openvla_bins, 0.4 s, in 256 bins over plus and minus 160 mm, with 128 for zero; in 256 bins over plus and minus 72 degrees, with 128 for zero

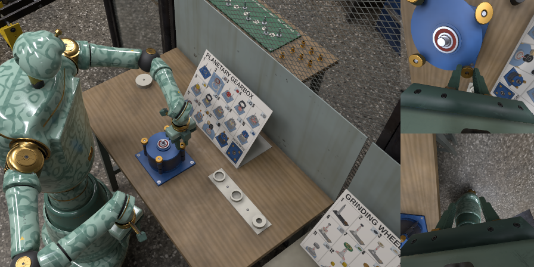R -228 335 1425, 1 60 80, -56 67 -49, 55. L -72 42 1705, 0 60 80, 80 -48 36, 26. Base. Camera 1511, 0 -60 -80

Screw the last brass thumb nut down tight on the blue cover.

128 128 128 128 128 128 128 129 128 128 128 181 198 32 128 128 128
